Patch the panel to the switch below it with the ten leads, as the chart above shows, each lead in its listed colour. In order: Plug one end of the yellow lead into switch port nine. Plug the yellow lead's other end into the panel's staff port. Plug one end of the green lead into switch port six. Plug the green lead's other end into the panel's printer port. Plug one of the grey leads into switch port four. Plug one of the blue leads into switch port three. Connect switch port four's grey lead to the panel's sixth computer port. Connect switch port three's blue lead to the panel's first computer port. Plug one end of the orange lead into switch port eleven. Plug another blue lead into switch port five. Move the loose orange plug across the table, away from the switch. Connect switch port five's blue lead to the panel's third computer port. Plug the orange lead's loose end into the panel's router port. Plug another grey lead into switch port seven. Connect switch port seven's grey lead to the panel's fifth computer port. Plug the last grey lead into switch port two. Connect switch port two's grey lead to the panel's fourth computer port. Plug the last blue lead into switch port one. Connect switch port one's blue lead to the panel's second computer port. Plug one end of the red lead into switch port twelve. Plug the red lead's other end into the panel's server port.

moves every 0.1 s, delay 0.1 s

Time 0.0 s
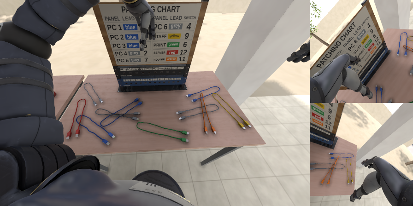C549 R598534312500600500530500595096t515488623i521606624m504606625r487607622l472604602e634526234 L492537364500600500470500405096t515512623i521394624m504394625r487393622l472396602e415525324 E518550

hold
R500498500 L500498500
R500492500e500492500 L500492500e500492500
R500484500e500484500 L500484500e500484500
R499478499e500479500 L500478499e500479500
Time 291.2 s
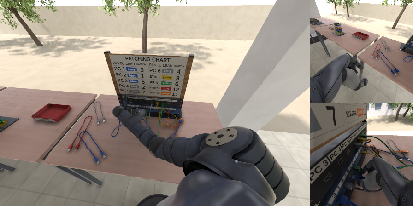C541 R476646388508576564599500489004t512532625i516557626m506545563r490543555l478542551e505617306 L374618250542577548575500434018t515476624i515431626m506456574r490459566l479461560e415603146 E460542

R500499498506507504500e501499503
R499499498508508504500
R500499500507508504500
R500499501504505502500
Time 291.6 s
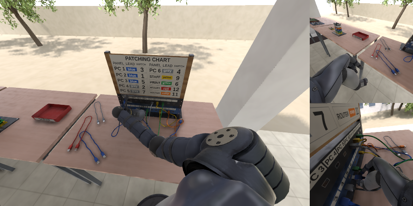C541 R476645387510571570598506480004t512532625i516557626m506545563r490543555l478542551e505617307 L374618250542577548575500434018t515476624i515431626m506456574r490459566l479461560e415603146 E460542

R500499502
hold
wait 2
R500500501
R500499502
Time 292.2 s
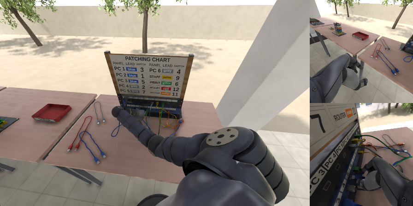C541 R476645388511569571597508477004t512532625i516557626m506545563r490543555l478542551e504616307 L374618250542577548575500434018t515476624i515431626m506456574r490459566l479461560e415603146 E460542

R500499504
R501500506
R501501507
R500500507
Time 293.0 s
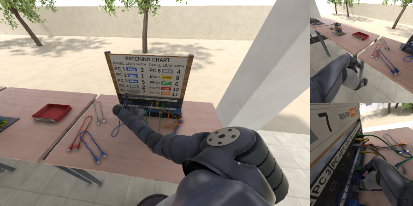C541 R476645392512570571597507477004t512533624i516558627m506545563r490543555l478542551e503614310 L374618250542577548575500434018t515476624i515431626m506456574r490459566l479461560e415604147 E460542

Rt505519494i504477491
Rt505521493i504475490
hold
R500500503t505515496i502482493m500499502r500499502l501499502
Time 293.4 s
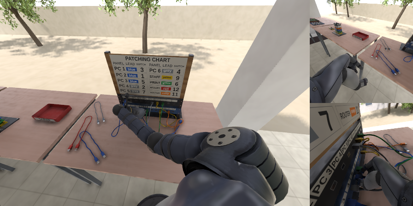C541 R476645392512570571597507477002t512534624i517558627m506545563r490543555l478542551e503614310 L374618250542577548575500434018t515476624i515431626m506456574r490459566l479461560e415604146 E460542

R500500501t505504499i501495497m500499504r500499504l501497504
R500500500t504497500i499504498m500498508r500498508l500498505
R500500500500499500500t504496500i499505498m500499509r500499505l501498507
R500501496498496499500t504496500i499505499
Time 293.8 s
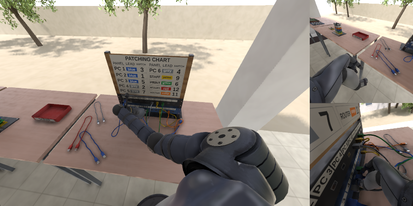C541 R476645392511569571597508477004t512533624i516560626m506544567r490541560l478540554e503614310 L374618250542577548575500434018t515476624i515431626m506456574r490459566l479461560e415603146 E460542

R500502491495494497500m500501503r500500502l501500504
R500503489493493496500t500497500i498504500m500501501
R499502491494492496500t499499500i499501500r500500502l500500501
R499502495496495497500t499500500i500499500r500500502
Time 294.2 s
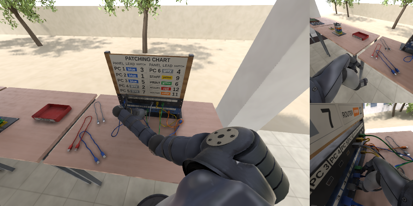C541 R475646389509573567599503484010t516529624i515565625m507544574r490541564l479539560e505616308 L374618250542577548575500434018t515476624i515431626m506456574r490459566l479461560e415603146 E460542

Rt499501500
R500500500500500500500
hold
Rt500503500i500498500
R502500501t500504500i500497500
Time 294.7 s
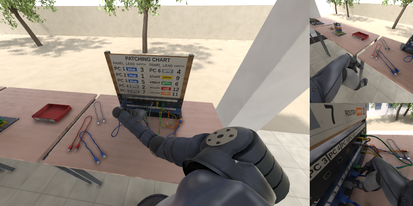C541 R475646387507575565599500489009t515530624i515564625m507544574r490541566l479539560e506617307 L374618250542577548575500434018t515476624i515431626m506456574r490459566l479461560e415603146 E460542

R504499501
Rt500504500i501497500
R501500500t500503500i501497500
Rt500501500i500497500
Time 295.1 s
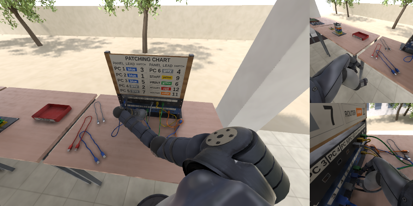C541 R476646387507575565599500489004t515533624i516561625m507544574r490541566l479539560e506618307 L374618250542577548575500434018t515476624i515431626m506456574r490459566l479461560e415603146 E460542

Rt500498500i500497500
Ri500497500
R500500501i500496500
R500500503i500496500
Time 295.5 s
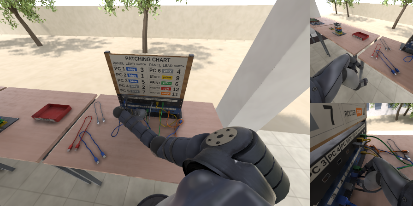C541 R476646387508575565599500489003t515533624i516558625m507544574r490541566l479539560e506618307 L374618250542577548575500434018t515476624i515431626m506456574r490459566l479461560e415603146 E460542

R499500506i501495500
R498500510i501494500
R498499514t501508498i502491497r500500499l500500499
R498499515i502489496m500500498r500500498l500500498
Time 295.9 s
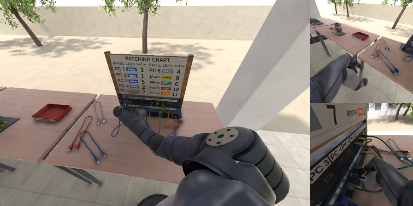C541 R476646390508575565599500489005t514531625i516558627m507544574r490541566l479539560e505617309 L374618250542577548575500434018t515476624i515431626m506456574r490459566l479461560e414604147 E460542

R499500511t501513497i502487495m500500497r500500497l500500497
R499499507t502512497i502485495m500500497r500500497
Rt504512497i503482494m500500497l501501498
Rt505512497i503481493m500500497r500501498l501501498
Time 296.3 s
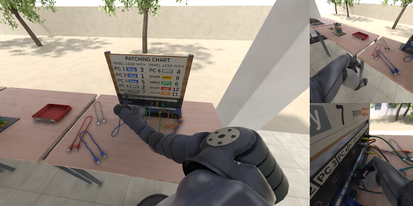C541 R475646393508576565599500488003t512534624i515560627m507544571r490541562l479539557e504615311 L374618250542577548575500434018t515476624i515431626m506456574r490459566l479461560e414604147 E460542

Rt505513497i503479493m500500497
Rt504510498i503484495l500500499
R499500503t501504499i501495499m500500501r500499500l500500501
R499500502t500499500i500501500m500500502r500499501
Rt500498500i500502500
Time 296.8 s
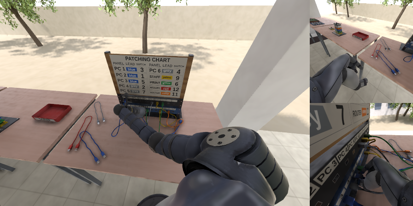C541 R475646393508576565599500488003t512534624i515560627m507544568r491541561l479540556e504615311 L374618250542577548575500434018t515476624i515431626m506456574r490459566l479461560e414604147 E460542

Rt501496500i500502499
Rt501494500i500503499
Rt503491500i499507498m500500502r500500502l500499501
Rt504489501i499507499l500500502
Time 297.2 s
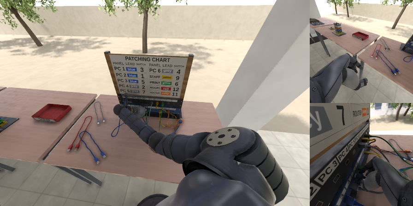C541 R475646392507575565599500489004t511534623i515562626m507544570r491540562l479540557e504615311 L374618250542577548575500434018t515476624i515431626m506456574r490459566l479461560e414604146 E460542

R500501499t505487502i499507499m500500502l500500502
R500502491t506485502m500500502r499500502l500500502
R499503484t506485502
R499503488t501499501i499503501m499499502
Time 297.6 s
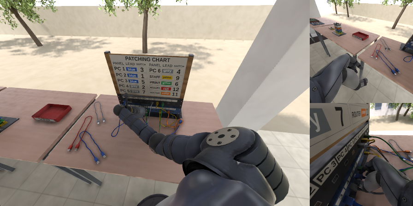C541 R475645391508575566599500489008t515530623i516562624m507544572r490540564l479539559e505616309 L374618250542577548575500434018t515476624i515431626m506456574r490459566l479461560e414603146 E460542

R498501495t499514498i502489498m500499499r500500499l500500498
Rt500526493i503479494m500500497r500500497
Rt501525491i504478492m500500497l501500497
R501500500t501515495i502487495m500500497r500500497l501501497
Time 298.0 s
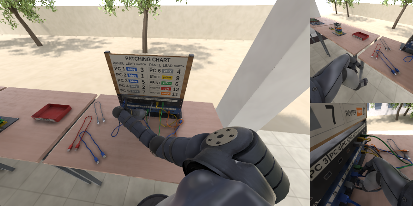C541 R475646388507575565599500489000t516537622i516557623m507543572r490540564l478539558e506617307 L374618250542577548575500434018t515476624i515431626m506456574r490459566l479461560e415603146 E460542

Rt501512496i502489496m500500497r500500497
R501499500t501515494i502486494m500500497l501501498
R502499501t502516493i503484493m500500497r500501497l500500498
R502500501t502517493i503483493m500500497l500500498
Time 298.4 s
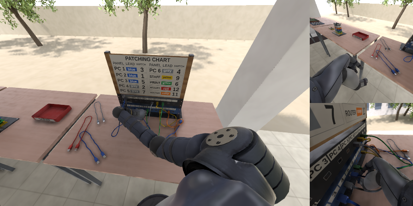C541 R475646388507575565599500489000t516540622i516557623m507544569r490540560l479540555e506617307 L374618250542577548575500434018t515476624i515431626m506456574r490459566l479461560e415603146 E460542

Rm500500497r500501497l500500498
Ri503482493m500500497l500501498
Rt502517493r500501498
hold
R501500502t501518493i502481492m500501499r500501499l500501499
R501500504
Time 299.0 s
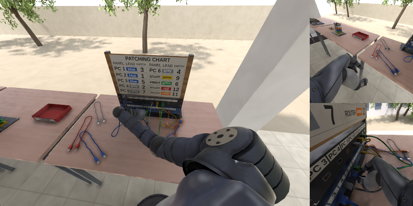C541 R476646388507575565599500489000t516540622i518557624m507544564r490542556l478541552e506618307 L374618250542577548575500434018t515476624i515431626m506456574r490459566l479461560e415603146 E460542

R500500507
R500500511t503519492r500501500
R499499515
R500499517
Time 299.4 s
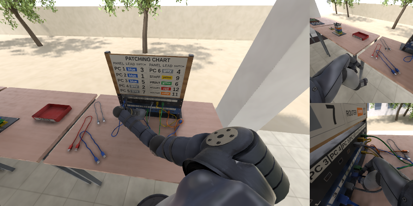C541 R476646389508576565599500489000t514541622i516558624m507545563r490542556l478542551e505617309 L374618250542577548575500434018t515476624i515431626m506456574r490459566l479461560e415604147 E460542

R501500516
R502500516
hold
hold
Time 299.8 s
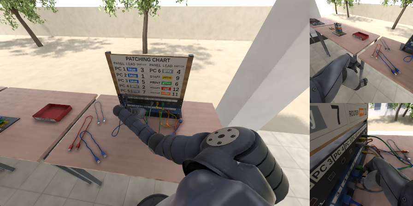C541 R475646391508576564599499488000t513541622i516558624m507545563r490543556l478542551e504615311 L374618250542576549575500434018t515476624i515431626m506456574r490459566l479461560e415604148 E460542

hold
R501499506t504518493i504479491
R500499499t503510496i502486494m500500502r500499502l500499501
R500497497t502495500i500500499m500499507r500498506l501497503
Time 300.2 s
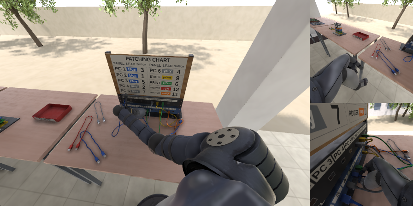C541 R475646390508576565599500488000t514541622i516558624m507545563r490543556l478542551e505616310 L374618250543576548575500434018t515476624i515431626m506456574r490459566l479461560e415604147 E460542

R500493494t501485502i499510501m500499506r500498505l501498505
R498484487500497500500t501484502i499512501m499499508r500499507e508507496 L500500498
R497478482500493500500i499511502l500500503e513510493
R500480484500488500500t500495501i500504501r500500504
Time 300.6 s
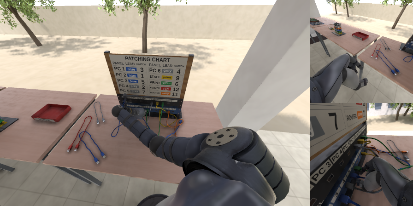C541 R475642386506575565600500490010t515529624i515565625m507543570r490541562l479540555e506618307 L374618250542577548575500434018t515476624i515431626m506456574r490459566l479461560e415603146 E460542

R501483486500484500500i500501500m500500502l500500502
R502484487501482500500
R502484488501481500500l500500502
R502484487500481500500
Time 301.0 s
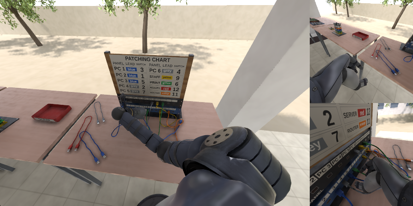C541 R474634380492575565599500513017t515524625i515569625m506543574r490541566l478540558e516624303 L374618250542577548575500434018t515476624i515431626m506456574r490459566l479461560e415604146 E460542

R503484487500481500500
R503484488501482500500e528506500
R503485488501482500500
R503485487500481500500
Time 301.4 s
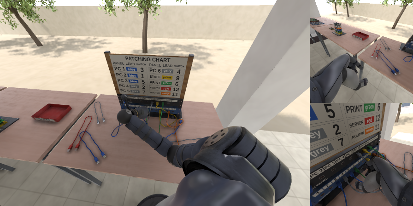C541 R475627374473575561592500540017t515524625i515570625m506543574r490541566l478540559e528628301 L374618250543577548575500434018t515476624i515431626m506456574r490459566l479461560e415604146 E460542

R504485487500481500500
R505485487500482500500
R506486486500482500500e529500501
R508488486500481500500e534498501
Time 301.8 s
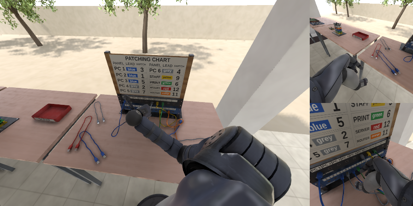C541 R476620368457575551577500564017t515524625i515570625m506543574r490541566l478540559e539629301 L374618250543577548575500434018t515476624i515431626m506456574r490459566l479461560e415603146 E460542

R511491487500481501500e537497499
R514495487500481501500
R516498488500481500500
R517500489500482500500
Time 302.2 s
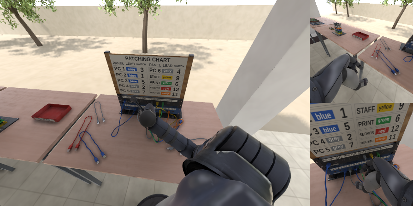C541 R480616361444574537555500584017t515524625i515570625m506543574r490541566l478540559e555628301 L374618250543577548575500434018t515476624i515431626m506456574r490459566l479461560e415603146 E460542

R518503491500482500500
R519505492500481501500e556478491
R519506493500481501500e556473491
R519506493500481500500e552469491
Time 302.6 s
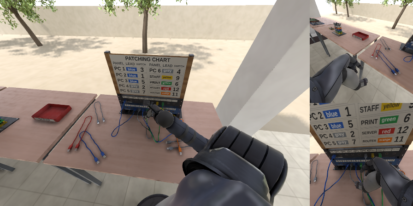C541 R487618356436574520529500596017t515524625i515570625m506543574r490541566l478540559e577621297 L374618250543577548575500434018t515476624i515431626m506456574r490459566l479461560e415603146 E460542

R519506493500481500500e548466491
R518507494500482501500e544462492
R518506494500482501500e540459495
R518506494500481500500
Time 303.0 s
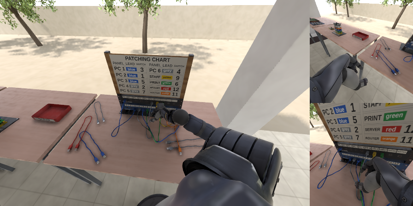C541 R495620353433574501501500600017t515524625i515570625m506543574r490541566l478540559e598606294 L374618250543577548575500434018t515476624i515431626m506456574r490459566l479461560e415604146 E460542

R518506493500481500500
R518506493500481501500
R518506493499481501500e519452508
R517506494499482500500e511466506
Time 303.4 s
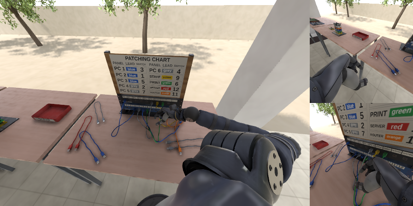C541 R503623349435574482472500596017t515524625i515570625m506543574r490541566l478540559e612585295 L374617250542577548575500434018t515476624i515431626m506456574r490459566l479461560e415603146 E460542

R517506495500482500500e505486499
R517507494500482501500e500508491
R517507493500481501500e495525486
R516506492500480501500e492528490
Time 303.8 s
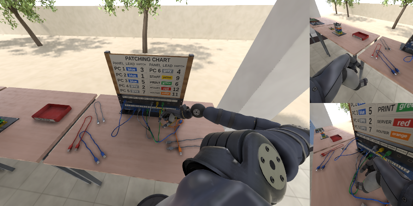C541 R512626346442574465448500585017t515524625i515570625m506543574r490541566l478540559e615578295 L374618250542577548575500434018t515476624i515431626m506456574r490459566l479461560e415603146 E460542

R515507492500480501500e492518499
R515508493500480500500 L500500501
R515508493500481500500
R515509493499481500500
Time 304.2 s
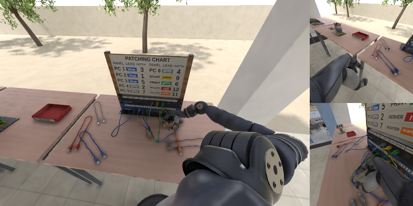C541 R519629342454573449425500566017t515524625i515570625m506543574r490541566l478540559e612587293 L374618250542577548575500434018t515476624i515431626m506456574r490459566l479461560e415603146 E460542

R515510493499481500500
R514510494500481500500
R514511494500481500500
R514512493500481500500
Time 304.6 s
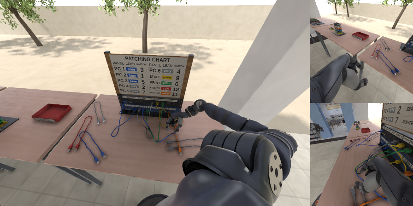C541 R526633339470572438409500542017t515524625i515570625m506543574r490541566l478540559e610587299 L374618250542577548575500434018t515476624i515431626m506456574r490459566l479461560e414603146 E460542

R513512493500481499500
R512512493500481499500e493494520
R512513493500482500500e492495519
R511514493500482500500
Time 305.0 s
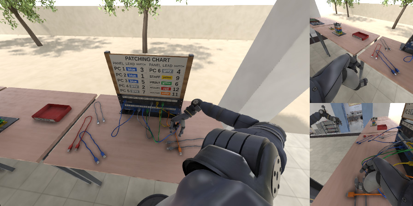C541 R533638336490572432401500515017t515524625i515570625m506543574r490541566l478540559e607586306 L374618250542577548575500434018t515476624i515431626m506456574r490459566l479461560e414604146 E460542

R511516492500482500500
R513523488500488500500
R515529486500495500500
R511526487
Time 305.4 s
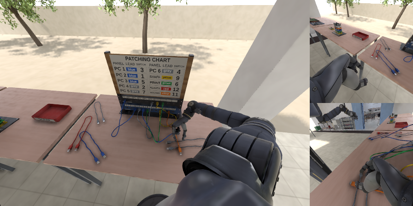C541 R539646332506572431400500491017t515524625i515570625m506543574r490541566l478540559e604587311 L374618250542577548575500434018t515476624i515431626m506456574r490459566l479461560e415604146 E460542

R506519491
R502510496
hold
hold
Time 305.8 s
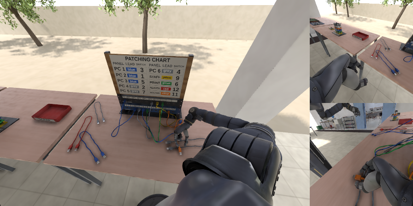C541 R542655328507572431401500490017t515524625i515570625m506543574r490541566l478540559e603591308 L374618250542577548575500434018t515476624i515431626m506456574r490459566l479461560e415604146 E460542

hold
R496508494
R493516489
R494518491499500499500
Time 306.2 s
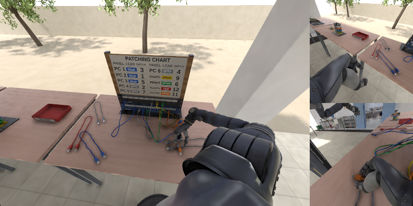C541 R541656327507572431401500490017t515524625i515570625m506543574r490541566l478540559e603592307 L374618250542577548575500434018t515476624i515431626m506456574r490459566l479461560e415604146 E460542

R498515496
R500509499
hold
hold
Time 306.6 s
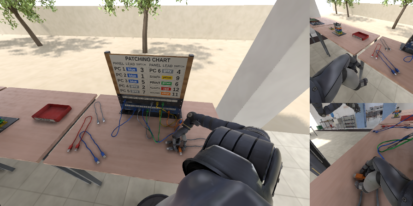C541 R540663324507571430401501490017t515524625i515570625m506543574r490541566l478540559e601595306 L374618250542577548575500434018t515476624i515431626m506456574r490459566l479461560e415604146 E460542

Rl501499501
hold
Rt499505499i500497500
Rt499506500i499496500
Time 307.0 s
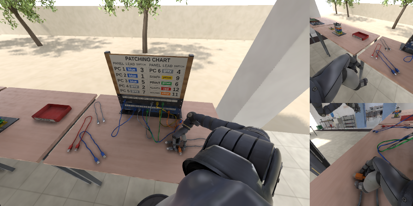C541 R540663325508572431401501490017t516524625i515570625m506543574r490541566l479539560e601595306 L374618250542577548575500434018t515476624i515431626m506456574r490459566l479461560e415604146 E460542

hold
Rt500504500i500495500
Rt499505500i500495500
Ri501495500
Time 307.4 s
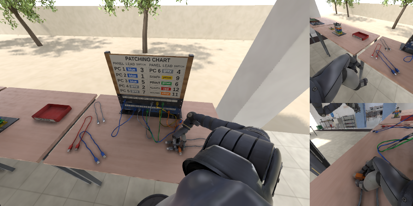C541 R540663325508572431401501490009t516530625i515565625m506543574r490541566l479539560e601595306 L374618250542577548575500434018t515476624i515431626m506456574r490459566l479461560e415604146 E460542

Rt499505500i500495500
Rt499505500i500495500
Rt499502499i500498499
Rt500511497i502490497m500500499r500500499l500501499
